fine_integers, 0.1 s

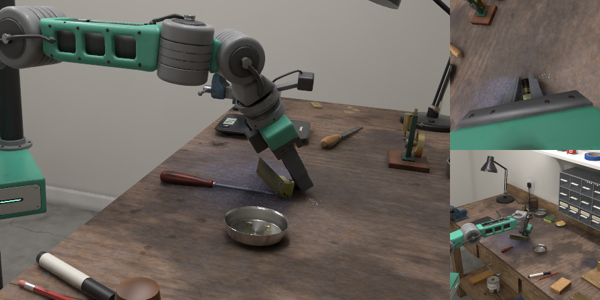R 551 548 24, 1 57 -82, 96 -24 -15, 20. Camera 1207 6 338, -82 48 -31, 49 87 6
55078,54813,2433,-21020,-15604,-5060,2021

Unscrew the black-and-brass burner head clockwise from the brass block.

54995,54851,2407,-21015,-15757,-5230,21
